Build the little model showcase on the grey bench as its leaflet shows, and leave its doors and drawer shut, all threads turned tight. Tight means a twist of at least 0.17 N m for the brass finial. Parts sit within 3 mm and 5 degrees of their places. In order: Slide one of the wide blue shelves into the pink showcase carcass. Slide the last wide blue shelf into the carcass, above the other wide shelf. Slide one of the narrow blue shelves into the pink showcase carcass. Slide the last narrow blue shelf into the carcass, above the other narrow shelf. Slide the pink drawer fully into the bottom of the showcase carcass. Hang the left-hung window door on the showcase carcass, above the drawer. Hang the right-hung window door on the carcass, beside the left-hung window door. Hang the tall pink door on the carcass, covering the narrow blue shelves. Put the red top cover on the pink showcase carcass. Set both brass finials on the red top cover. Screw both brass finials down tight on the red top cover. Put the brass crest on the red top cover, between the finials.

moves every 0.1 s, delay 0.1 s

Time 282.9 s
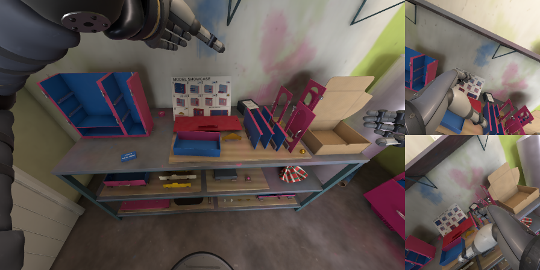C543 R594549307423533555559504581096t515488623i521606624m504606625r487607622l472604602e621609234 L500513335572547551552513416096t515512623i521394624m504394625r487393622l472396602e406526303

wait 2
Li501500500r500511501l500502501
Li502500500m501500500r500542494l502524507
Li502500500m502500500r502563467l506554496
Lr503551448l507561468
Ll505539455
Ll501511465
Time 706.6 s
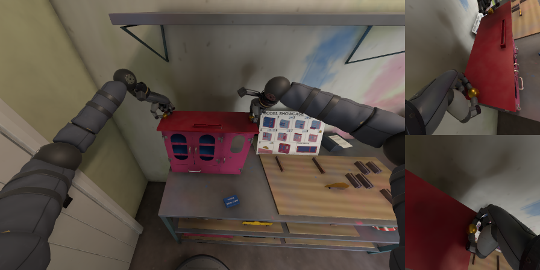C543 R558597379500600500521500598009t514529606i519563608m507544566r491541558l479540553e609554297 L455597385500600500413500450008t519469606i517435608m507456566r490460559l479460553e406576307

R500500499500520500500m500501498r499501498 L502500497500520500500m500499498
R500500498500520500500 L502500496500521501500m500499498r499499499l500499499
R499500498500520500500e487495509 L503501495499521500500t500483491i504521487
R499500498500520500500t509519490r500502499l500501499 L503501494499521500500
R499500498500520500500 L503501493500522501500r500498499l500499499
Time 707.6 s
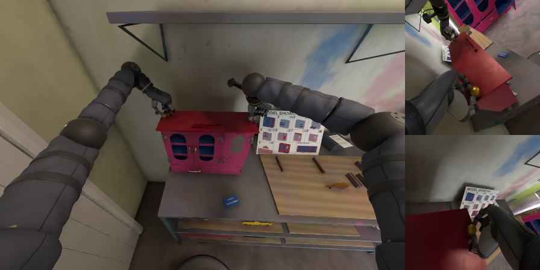C543 R557597378499600499575501566008t509530607i518562608m507545563r490543556l478542550e597552304 L455597386500600501401500511004t517466606i518438608m507455562r490458556l478458551e422564315

R497500498t502495501i500504500 Lt502504501i499496500
R498500499t501495501i500504500 Lt501504499i500497499
R500501500t502493501i499508499m500499505r500498503l500499501 L500501501500501500500t500509499i500493498m500501505r500502503l501500501
Rt504495500i499508499m500498507r500498506l501498505 Li499493498m500501506r500501506l501502505
R501500500t505497499i499506499m500498508r500499505l501497505 Li499495499m500500506r500501505l500501504
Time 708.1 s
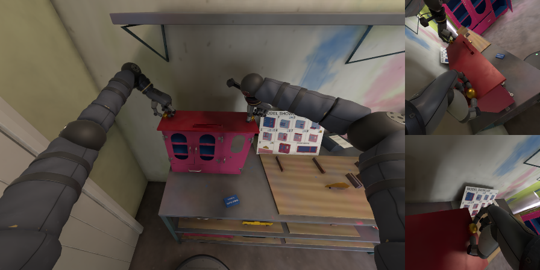C543 R557597379500600500575501566020t512522607i518571608m507544566r490541557l478541551e597553305 L456597384500600500401500513019t517476606i517428608m507456565r490460558l478459552e422565316

Ri499501500m499500506r500500503l501499506 L501499499i499500500m500500506l500501503
R501498499i499498500r500501504 L501497499i500502500m500500505r500500502l500500502
R500491500t501500500i500498500m500501502l500500503 L499491500m500501504r500500502
R500483500r500500502 L499483501r500500502l501500502
R500478500m500500501r500500502l500500501 L500478500r500500502
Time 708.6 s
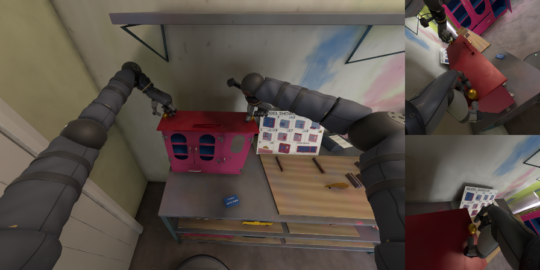C543 R557595379500600500575500566023t516521606i517573608m506544573r490541564l479539558e597551305 L456595385500600500401500513022t517479606i517427607m507457573r490460563l478460557e423563316

R500476500l500500501 L501477499r500500502l500500502
R500479500r500499501e497486500 L501479500r500500502l500500502
R500484499r500499501e499489499 L500484500
R500491500 L500492500
hold
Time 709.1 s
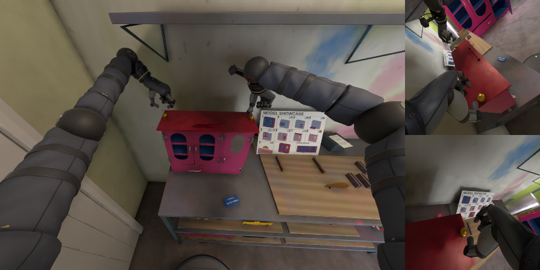C543 R558584379500600500576500566023t516521607i517573608m506543574r490540566l478539560e596546305 L456584385500600500401500513022t517479606i517427607m507457574r490460566l478461560e425556317

L500500500
hold
hold
Rt501498504i500503506m500500504
Rt502490513i501514515m499505522
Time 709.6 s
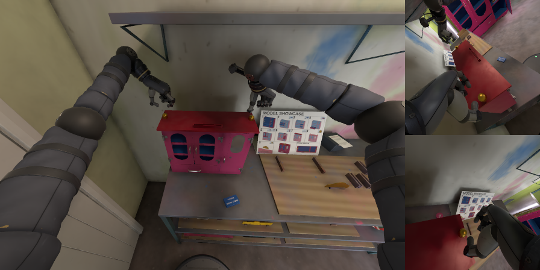C543 R558584379500600500575500566023t517520607i517574609m506543575r490540566l478539560e596546305 L456584385500600500401500513022t517479606i517427607m507457574r490460566l478461560e425557317

Rt501479517i501525516m499527543
Rt500472512i504527509m500552545
Rt499478504i505514503m501555527
Rt498488499i505506500
Rt498495499i504502500m501517500
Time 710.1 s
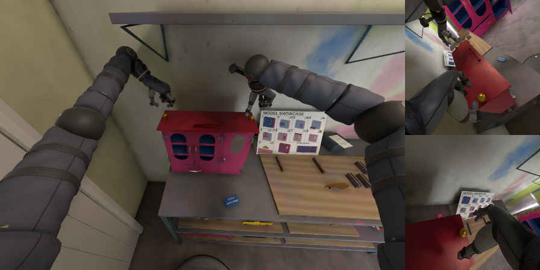C543 R558584379500600500575500566096t517490624i522604625m506600626r490540566l478539560e596546305 L456584385500600500401500513022t517479606i517427607m507457574r490460566l478461560e425557317

Rm501506499
hold
Ri500501500
hold
L500500500
Rt500509501i500496501m500496500
R504502498t500517502i500489501m500488500
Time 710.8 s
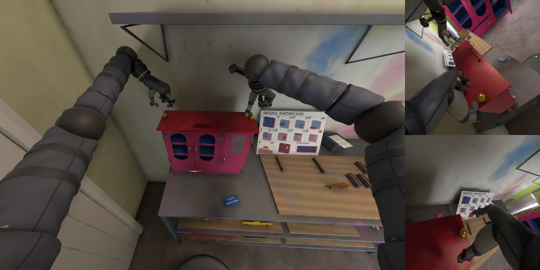C543 R558584379500600500575500566096t515488623i524605625m507606625r490540566l478539560e596546305 L456584385500600500401500513022t517479606i517427607m507457574r490460566l478461560e425556317

R509505497499499500500t499516501i500489500m500488500
R516510494498497499500t499513500i500492499m500488500
R524515492498496498500t500512500i500492499m500488500
R532520490497494498500t500514500i500488500m500488500
R538524488496493498500t500514500i500488500m500488500
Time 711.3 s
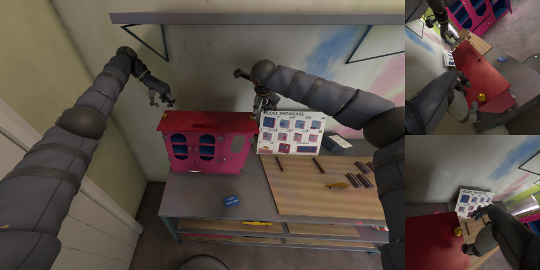C543 R566589376502600497572501569062t515511624i524588625m507587625r490540566l478539560e605550300 L456584385500600500401500513022t517479606i517427607m507457574r490460566l478461560e425556317

R541526487496492497500t500511500i500488500m500488500e530508476
R542527487496492497500t500509500i500488500m500488500
R542526487496492497500t500507500i500488500m500488500
R542527488496492497500t500502500i500495500m500495500
R543527489496492497500t500503500i500495500m500495500
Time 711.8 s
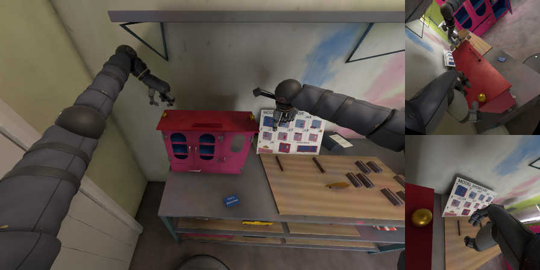C543 R589603369508599490561503579027t515527625i524569625m507568625r490540566l478539560e619555287 L456583385500600500401500513022t517479606i517427607m507457574r490460566l478461560e425556317

R543528489496491498500t501507498i500496499m500496499r500500499l500500499
R543528490496491498500t500502500i500497500m500498500r499500500l501500500e517506476
R543527491497491497500t501508498i499496499m499496499r500500499l500500499e514504479
R543527492497491497500t500497501i500500501m500501501r500500501l500500501
R543527493497491497500i500501500m500501500
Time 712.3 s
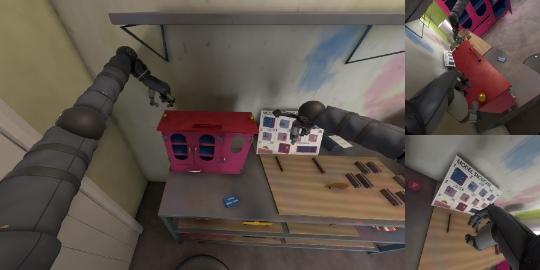C543 R612619363515598485547507588016t516533623i523564625m506564625r490540566l479539559e628560275 L456584385500600500401500513022t517479606i517427607m507457574r490460566l478461560e425557317

R543527494497491497500
R544527494497491497500
R544527494498491497500
R544527495499491496500
R543526494500491496500e503504493
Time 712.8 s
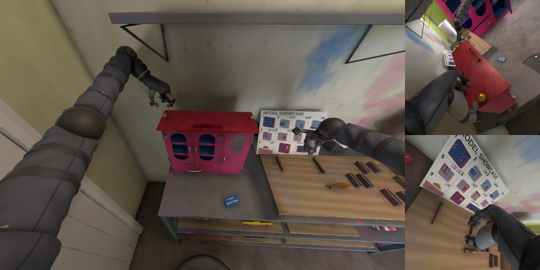C543 R637634360524596482532510594022t515528625i523566625m506565625r490540567l478539560e631564268 L456584385500600500401500513022t517479606i517427607m507457574r490460566l478461560e425556317

R543526492500491496500
R543525489501491496500
R543526486501492496500
R542525483502493496500
R540525480503493496500
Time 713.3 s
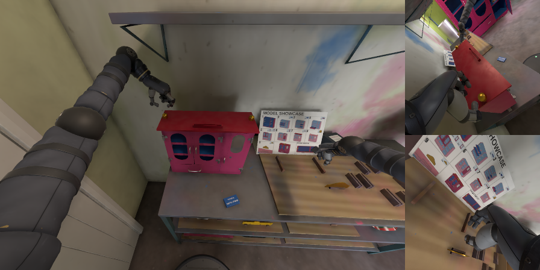C543 R661648355533593487517508598022t515528625i523566625m506565625r490540567l478539560e632568264 L456584385500600500401500513022t517479606i517427607m507457574r490460566l478461560e425556317

R538523477503494496500
R535521476503494496500
R529518478503495496500
R523514481503497497500
R516510487502498498500
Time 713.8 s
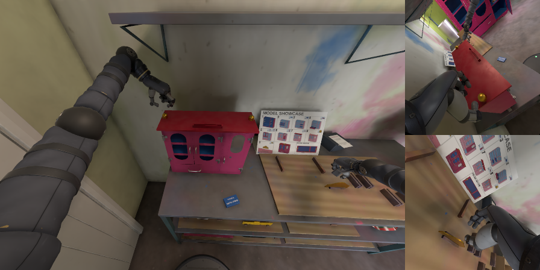C543 R678659344540591495507502600022t515528625i523566625m506565625r490540567l478539560e633571260 L456584385500600500401500513022t517479606i517427607m507457574r490460566l478461560e425556317

R510506492
R504503496500499499500
hold
R500500500500500500500
hold
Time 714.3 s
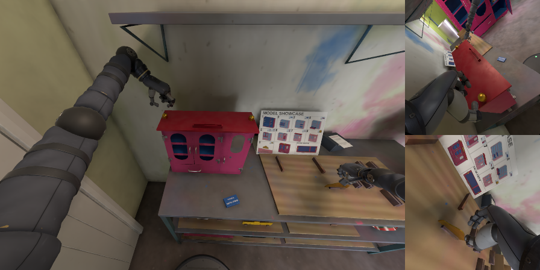C543 R684662340542591498505500600022t515528625i523566625m506565625r490540567l478539560e634573258 L456584385500600500401500513022t517479606i517427607m507457574r490460566l478461560e425556317

hold
R500503500
R501507500
R503513500
R503517501
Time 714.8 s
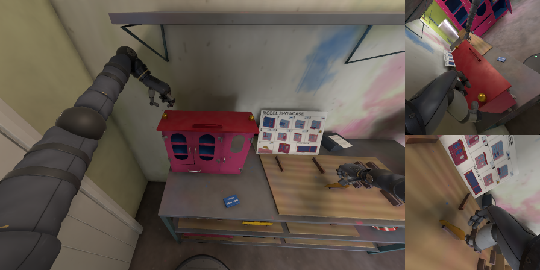C543 R684664340542591498505500600022t515528625i523566625m506565625r490540567l478539560e633574259 L456584385500600500401500513022t517479606i517427607m507457574r490460566l478461560e425556317

R503519501500499500500
R504518500
R503514499
R502509499
hold
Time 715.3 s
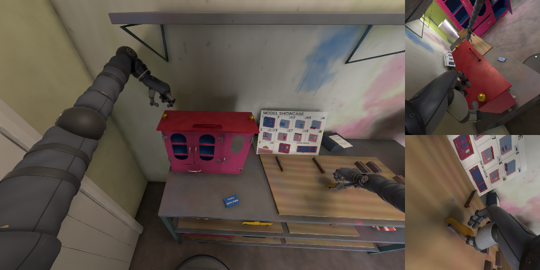C543 R686673340542591498504500600022t515528625i523566625m506565625r490540567l478539560e629584262 L456584385500600500401500513022t517479606i517427607m507457574r490460566l478461560e425556317

R500501500
hold
Rt500506500i500496500m500496500
hold
Rt500506499i500496500m500496500
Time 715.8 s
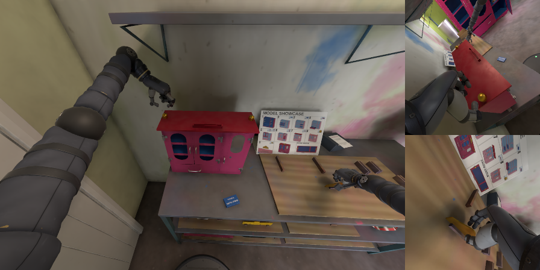C543 R686674340542591498504500600016t515532625i524563625m506563625r490540567l478539560e628586263 L456584385500600500401500513022t517479606i517427607m507457574r490460566l478461560e425556317

Rt500505499i500496500m500495500
Rt500504500i500496500
Ri500496500m500495500
Rt500503500i500496500m500495500
Rt500504500i500496500m500495500
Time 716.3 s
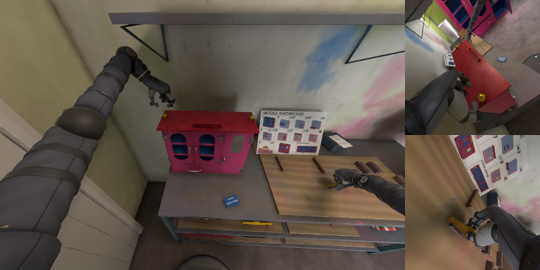C543 R686674340542591498504500600004t516538624i524557625m506556625r490540567l478539560e628586263 L456584385500600500401500513022t517479606i517427607m507457574r490460566l478461560e425556317

Rt499504500i500495500m500495500
Rt499499500i500495500m499500500
Rt500503499i500499500m500498499r500500499
Rt501509497i499498499m500496498r500500498l501500498
Rt502514495i499497498m500494497r500500497l501500497
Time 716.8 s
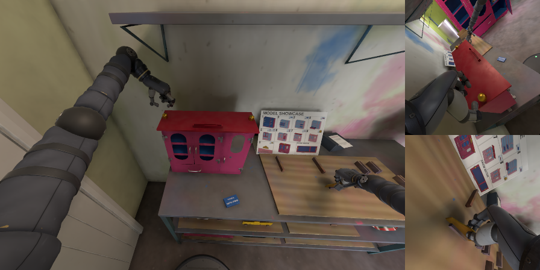C543 R686674340542591498504500600000t515539625i524554626m506553625r490540566l479539560e628586263 L456584385500600500401500513022t517479606i517427607m507457574r490460566l478461560e425556317

Rt502515495i499495498m499494497r500500497
Rm499493497r500500497l501500497
Rt501513496r500500497
Ri498494498r500500497l500500498
Rr500500497l500500498
hold
